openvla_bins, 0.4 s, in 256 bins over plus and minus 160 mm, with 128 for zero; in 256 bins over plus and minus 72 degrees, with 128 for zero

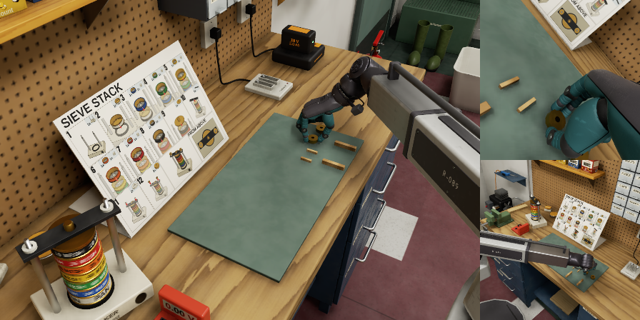R 202 -63 1275, 0 77 64, -98 -13 16, 22, tips 15 30 122, 24 67 123, 6 67 123, -8 29 70, -16 30 61. Base. Camera 794, 0 -77 -64

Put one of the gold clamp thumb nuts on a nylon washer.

118 112 102 128 127 128 22 128 128 128 128 128 128 128 128 128 128 128 125 127 128 127 128 128 128
